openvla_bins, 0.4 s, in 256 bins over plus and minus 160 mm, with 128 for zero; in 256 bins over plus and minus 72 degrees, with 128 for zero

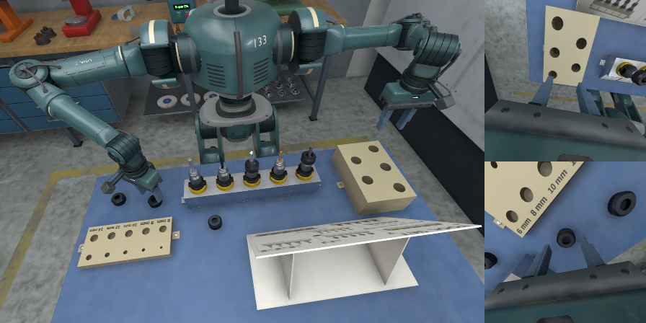R -288 102 752, 2 65 76, -91 -31 29, 56. L 411 -102 661, 3 64 77, -100 6 -1, 46. Base. Camera 690, -3 -64 -77

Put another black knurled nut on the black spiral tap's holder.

128 130 131 128 127 126 130 128 128 128 128 128 128 106 128 128 128
